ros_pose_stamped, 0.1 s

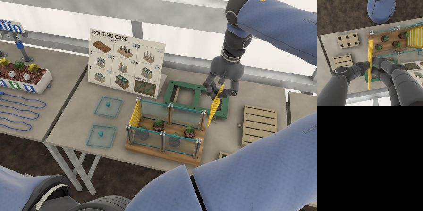R 702 -378 360, -1 5 -100, 21 98 4, 0, tips 0 -10 176, 15 10 177, -15 10 178. Base. Camera 31 -343 1111, 59 17 -79, 27 -96 -1
pose: {position: {x: 0.7022, y: -0.3777, z: 0.3598}, orientation: {x: -0.103, y: -0.994, z: -0.023, w: 0.006}}
gripper: {position: 0.0000}
thumb: {thumb_x: 0.0000, thumb_y: -0.0102, thumb_z: 0.1757}
index: {index_x: 0.0152, index_y: 0.0100, index_z: 0.1775}
middle: {middle_x: -0.0152, middle_y: 0.0102, middle_z: 0.1775}
base: {forward: 0.0000, left: 0.0000, turn_left: 0.000}

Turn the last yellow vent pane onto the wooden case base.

pose: {position: {x: 0.6769, y: -0.3533, z: 0.3567}, orientation: {x: -0.035, y: -0.999, z: -0.027, w: 0.007}}
gripper: {position: 0.0003}
thumb: {thumb_x: 0.0000, thumb_y: 0.0114, thumb_z: 0.1638}
index: {index_x: 0.0152, index_y: -0.0071, index_z: 0.1694}
middle: {middle_x: -0.0152, middle_y: -0.0073, middle_z: 0.1692}
